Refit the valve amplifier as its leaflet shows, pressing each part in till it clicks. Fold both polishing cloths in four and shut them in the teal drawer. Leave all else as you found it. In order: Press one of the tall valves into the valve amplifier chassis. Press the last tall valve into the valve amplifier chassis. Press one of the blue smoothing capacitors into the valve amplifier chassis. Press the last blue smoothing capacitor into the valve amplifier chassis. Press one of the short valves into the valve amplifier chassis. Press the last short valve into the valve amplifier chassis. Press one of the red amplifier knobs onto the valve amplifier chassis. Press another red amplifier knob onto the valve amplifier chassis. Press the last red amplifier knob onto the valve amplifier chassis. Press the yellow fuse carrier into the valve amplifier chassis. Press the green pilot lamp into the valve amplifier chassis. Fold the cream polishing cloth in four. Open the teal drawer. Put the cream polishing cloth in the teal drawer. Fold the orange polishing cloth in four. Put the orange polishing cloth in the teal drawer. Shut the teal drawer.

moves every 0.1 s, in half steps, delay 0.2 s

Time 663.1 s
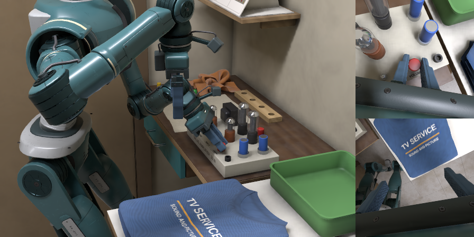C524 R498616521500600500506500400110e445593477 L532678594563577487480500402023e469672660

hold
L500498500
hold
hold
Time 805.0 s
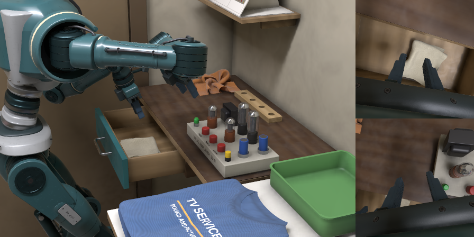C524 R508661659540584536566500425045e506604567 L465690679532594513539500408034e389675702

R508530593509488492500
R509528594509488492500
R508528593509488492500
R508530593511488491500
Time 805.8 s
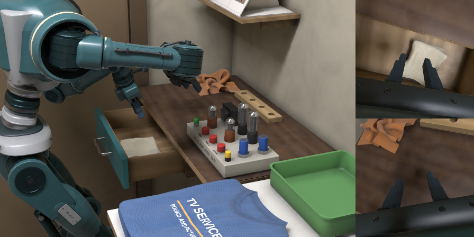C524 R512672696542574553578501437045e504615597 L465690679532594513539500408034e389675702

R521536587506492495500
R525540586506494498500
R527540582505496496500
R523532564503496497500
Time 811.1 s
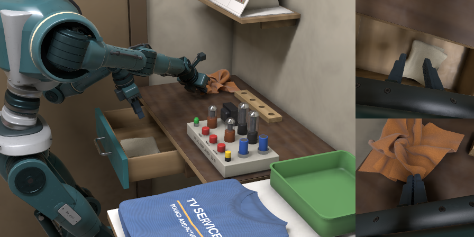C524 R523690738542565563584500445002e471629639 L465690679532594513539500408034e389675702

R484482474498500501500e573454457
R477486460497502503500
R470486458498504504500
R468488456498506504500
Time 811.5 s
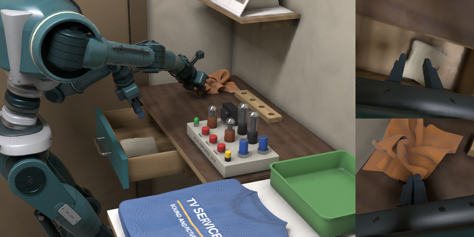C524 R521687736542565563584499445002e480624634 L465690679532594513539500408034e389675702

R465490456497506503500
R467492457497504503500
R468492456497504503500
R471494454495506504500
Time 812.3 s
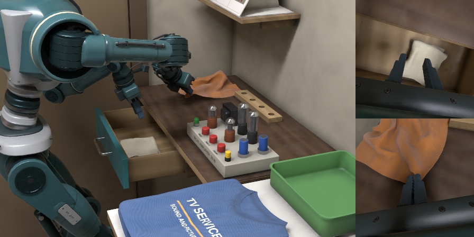C524 R508683717544570557579500439002e496615617 L465690679532594513539500408034e389675702

R492500444495510504500e517486470
R493502445495508504500
R497502456497506503500
R499500467498506501500
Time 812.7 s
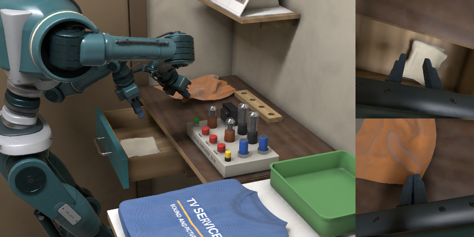C524 R506683705546572553576500434002e500612611 L465690679532594513539500408034e389675702

R499500483
hold
hold
hold
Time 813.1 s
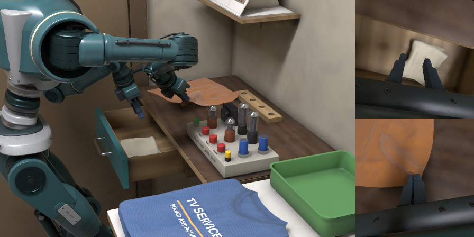C524 R506683698547573550573500432002e502611606 L465690679532594513539500408034e389675702

hold
Le498504486
L502500499e491510461
Le485514439
Le485512432
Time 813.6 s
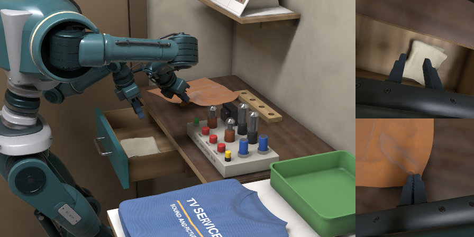C524 R505683698547573550573500432002e502611606 L465690679532594513539500408034e389675701

L500500500e489508447
Le494504474
hold
hold
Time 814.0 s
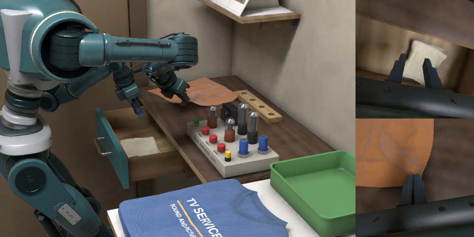C524 R505683698547573550573500432002e502611606 L465690679531594513539500408034e386678689

L500498503
L497494518500498497500
L494488536503494495503
L489480559505490490500
L485474573507488486500
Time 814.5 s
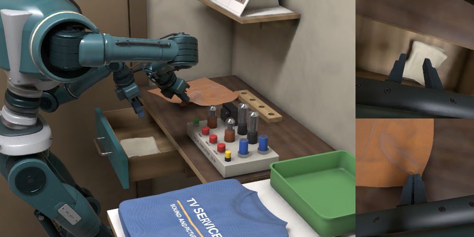C524 R505683698547573550573500432002e502611606 L465690680532594514539500408034e385678689

L486476567505488488500
L490482550505492490500
L496490527
L499498508502498499500
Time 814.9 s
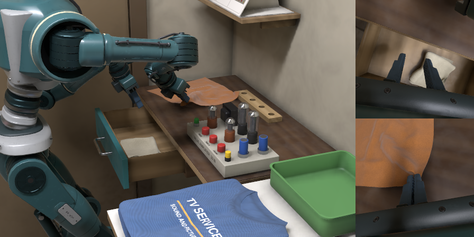C524 R505683698547573550573500432002e502611606 L463686692538591519546500411037e380677694

hold
L500500500
hold
L505498506500500497500
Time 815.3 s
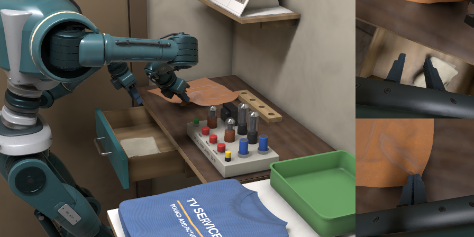C524 R505683698547573550573500432002e502611606 L462684697540589522548500412037e379677696

L518494521501498492500e499500493
L533490545503496482500e497502481
L542484569505494475500e495504473
L542482593510492471500e496506467
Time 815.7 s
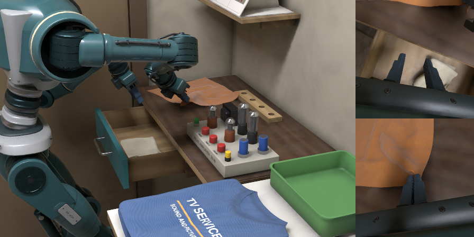C524 R505683698547573550573500432002e502611606 L463684698541589522548500413037e379677695

L530480610517490470500e493504464
L514484616519488473500e490504464
L497488612522486479500e492502465
L488492591520488486500e494502471
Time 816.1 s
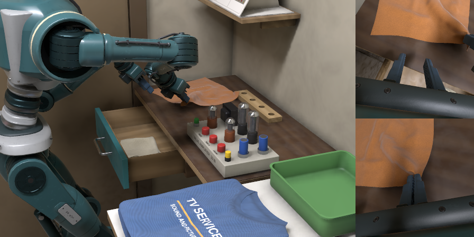C524 R505684698547573550573500432002e502611606 L471680717556577531553495415037e378678689

L488496563514492491500e493500480
L490498532509496495500e495500488
Le498500494
hold
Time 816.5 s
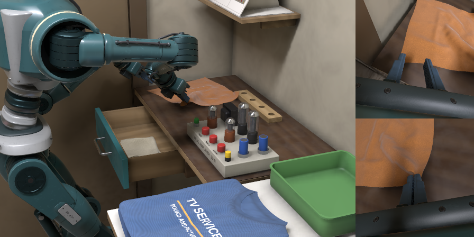C524 R505683698547573550573500432002e502611606 L470678736561566544559499419037e377678684

hold
L501502502
L505508503500498497500
L509516508502496496500
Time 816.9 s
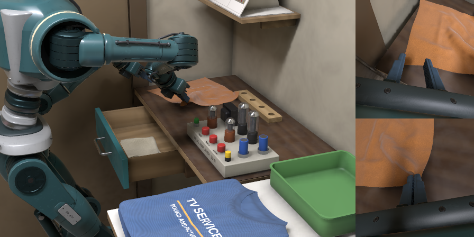C524 R505683698547573550573500432002e502611606 L469678738561564546560500420037e376678683

L513526512503494495500
L517534517503494495500
L516540516503494495500
L514540514505494496500
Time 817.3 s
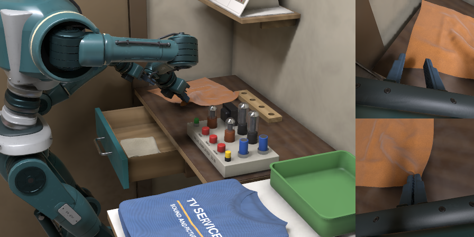C524 R505683698547573550573500432002e502611606 L471681739562562548562500421037e376678682

L509534508
L504524505
L501514502
hold
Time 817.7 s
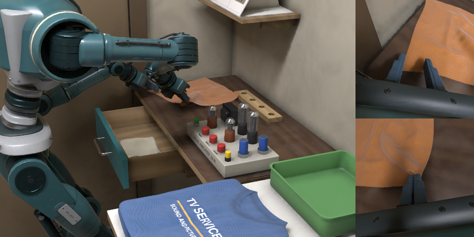C524 R505683698547573550573500432002e502611606 L474690742562559552565500424037e377678680

hold
L502504499500500500495
L502504496500500500490
L503504495
L503504495498500501493
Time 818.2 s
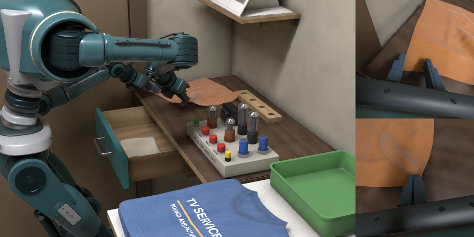C524 R505683698547573550573500432002e502611606 L474691742562558552565500424037e376678679

L505504493
L505504496498500501495
L505504493
L505504493498500501494
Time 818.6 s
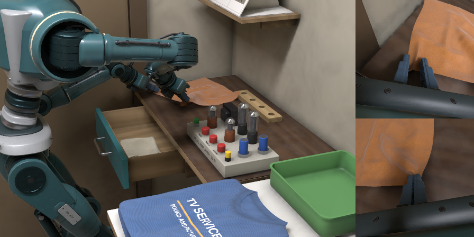C524 R505683698547573550573500432002e502611606 L475691741562558552565500424021e377678679

L505504493
L503504495498500501497
L505504493
L505504493498500501495
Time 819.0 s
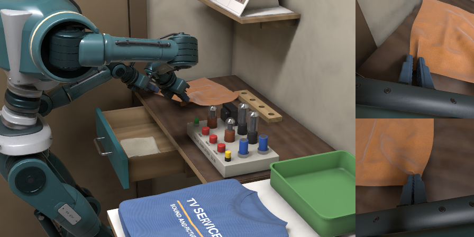C524 R505683698547573550573500432002e502611606 L476691740562558552565500424010e378678678

L503504495
L503504497
hold
hold
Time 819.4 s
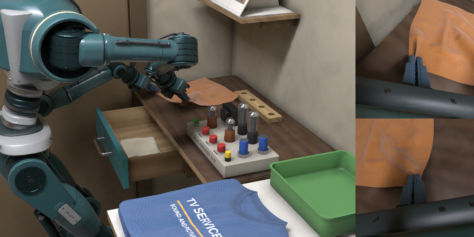C524 R505683698547573550573500432002e502611606 L477691739562559552565500424002e379678677

L500504497
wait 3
R498498491 L499494496
R496496480 L497486490
R493494467 L495478478500502500500e488500505
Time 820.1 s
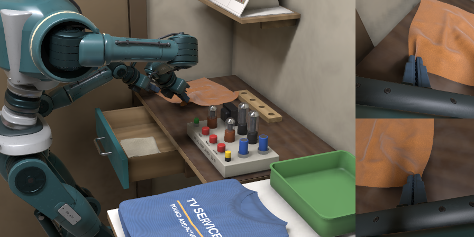C524 R505683698547573550573500432002e502611606 L477691739562559552565500424002e379678677

R491492461500502500500 L493476467e479500512
R490492457 L491478461498504501500e483500504
R491492455502502499500 L494480458e488500492
R490494454502502499500 L494484455498504501500e486498493
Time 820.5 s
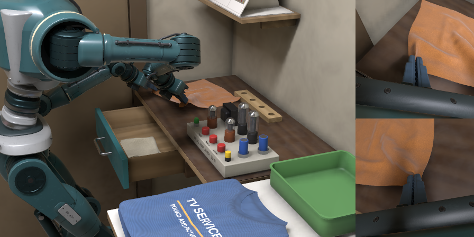C524 R504682693547573550573500432002e503610601 L476687736562559552564500423002e377678678

R490494454 L493486454498504501500e486498493
R490494457502502499500 L491486455500504503500e484500500
R491494455 L493486454498504501500e483500511
R490494457502502499500 L493486454498504501500e483500520
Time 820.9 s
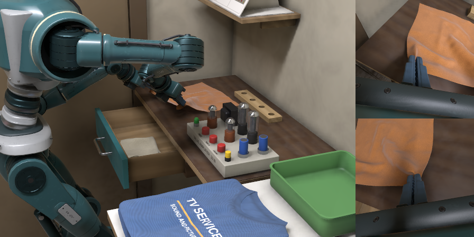C524 R502681683548572550572500431002e505609594 L474683726563560549562500422002e374678677

R491492458 L491488455498504501500e486498520
R492494465500502500500 L493490464e491498508
R495496473 L497492474498502501500
R497498487500502500500 L498496486
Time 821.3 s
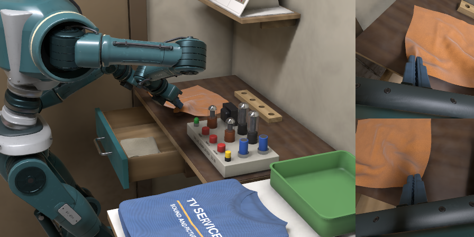C524 R500679673549571550571500430002e506609586 L473680716563561547560500420002e370678679

hold
L500500500
hold
hold
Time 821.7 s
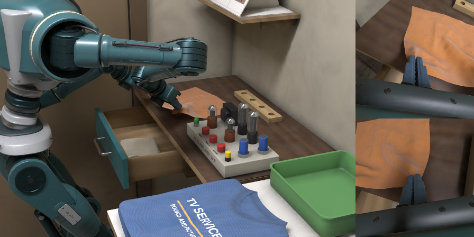C524 R499679670550571550571500429002e507608584 L472679713563562546559500419002e370678679

hold
R508494506 L508494506498502501500
R519486513498498501500 L517486514498502504500
R528476521497496503500 L526476522497502505500
R535470526495496504500 L536470527494502508500
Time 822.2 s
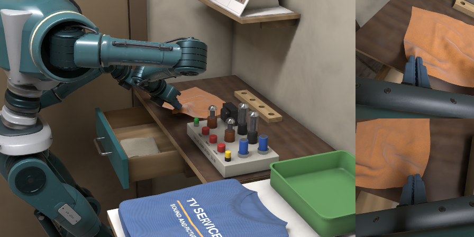C524 R499678670550571550571500429002e507608584 L473679713563562546559499419002e371678679

R540468532495496504500 L540468532494502508500
R541472533495496507500 L541472533495502510500
R543476532495496507500 L541476533493502511500
R544480534494496505500 L542480535493502511500
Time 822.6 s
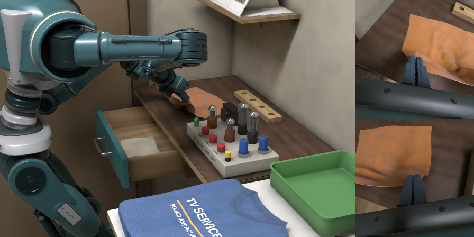C524 R506672676547574549573499431002e507602585 L480673718561567543558499418002e385678684

R544486534494496505500 L542486535492502509500
R544494534494496505500 L542492535492502509500
R545502532495496504500 L542502535493502511500
R544514531494496505500 L543514532493500511500
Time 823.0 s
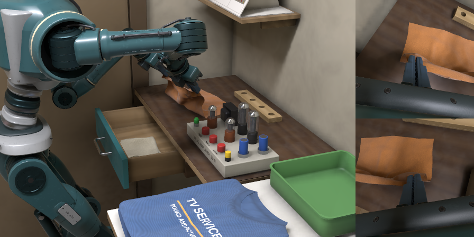C524 R514669682543577547574500433002e506596589 L487669725557573539557500418002e400675690

R543524529494496505500 L541522531493500511500
R543530529494496505500 L541528531495500510500
R542534525494498505500 L540532529494500508500
R539538525494498505500 L539536527494500508500
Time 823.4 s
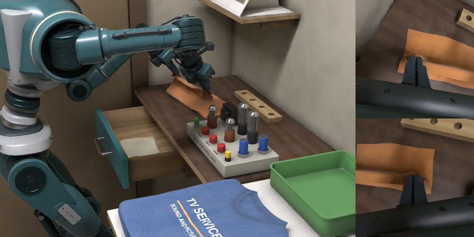C524 R524670688538581545577500436002e505597595 L497671731551579534556500417002e411670695

R538540523495498504500 L536538524494500508500
R535540523495498504500 L535540523495500510500
R528534518494498502500 L528534518495500507500
R520524514496498501500 L519524513497500505500
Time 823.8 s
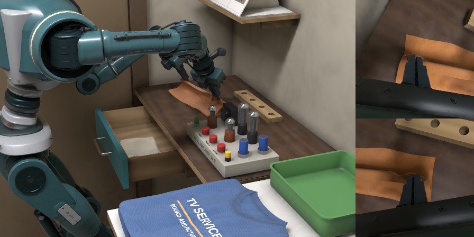C524 R532677694533584542578500437002e503603603 L505678737545584531556500417002e418665699

R511512507498500501500 L509512508
hold
L500500500
hold
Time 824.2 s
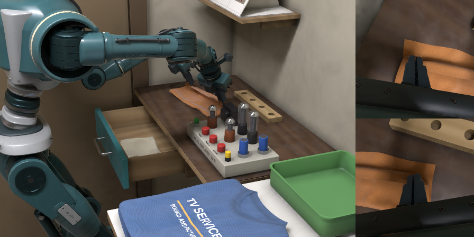C524 R538684698531586540579500438002e501609609 L511684741541587528556500417002e422662701

hold
hold
R492486494 L489486493500500497500
R480472488502500499500 L477472485502500496500
R466456479503500497500 L462458474505500493500
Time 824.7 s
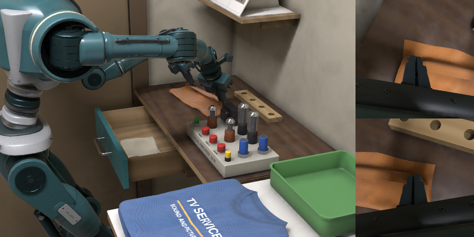C524 R537684698531586540579500438002e501609609 L510684741541587528556500417002e422662701

R454450471505500496500 L450450466505500493500
R446450464506502495500 L440450459505500493500
R443458464507502496500 L438456458505500493500
R451470470506502498500e506464466 L449468464503500495500
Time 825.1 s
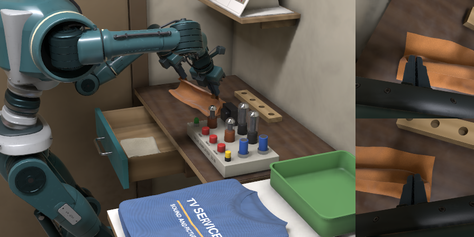C524 R531676694533585541579500438002e504601602 L503676736545584530556500417002e416666698

R466480479e503478479 L464480473
R488504492498500501500e500496497 L487504490500502503500
R507526505495498504500 L507526505497502505500
R527544519492498506500 L527542519494500508500
